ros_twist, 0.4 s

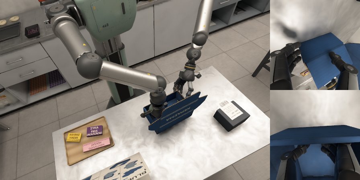R 562 -33 20, 1 -1 -100, -100 7 -1, 29, tips 0 -23 144, 23 24 146, 0 24 146, -23 24 146. L 533 171 72, 36 -53 -77, 86 -12 49, 79, tips 0 49 145, 23 -47 147, 0 -47 147, -23 -47 147. Base. Camera 896 -281 867, -56 24 -80, 52 85 -11

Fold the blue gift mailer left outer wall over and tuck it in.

right_twist: {linear: {x: 0.000, y: 0.000, z: 0.000}, angular: {x: 0.00, y: 0.00, z: 0.00}}
right_gripper: {position: 0.032}
right_thumb: {thumb_x: 0.000, thumb_y: 0.000, thumb_z: 0.000}
right_index: {index_x: 0.000, index_y: 0.000, index_z: 0.000}
right_middle: {middle_x: 0.000, middle_y: 0.000, middle_z: 0.000}
right_ring: {ring_x: 0.000, ring_y: 0.000, ring_z: 0.000}
left_twist: {linear: {x: 0.001, y: -0.007, z: 0.008}, angular: {x: 0.05, y: -0.12, z: -0.11}}
left_gripper: {position: 0.080}
left_thumb: {thumb_x: 0.000, thumb_y: 0.000, thumb_z: 0.000}
left_index: {index_x: 0.000, index_y: 0.000, index_z: 0.000}
left_middle: {middle_x: 0.000, middle_y: 0.000, middle_z: 0.000}
left_ring: {ring_x: 0.000, ring_y: 0.000, ring_z: 0.000}
cmd_vel: {linear: {x: 0.000, y: 0.000}, angular: {z: 0.000}}
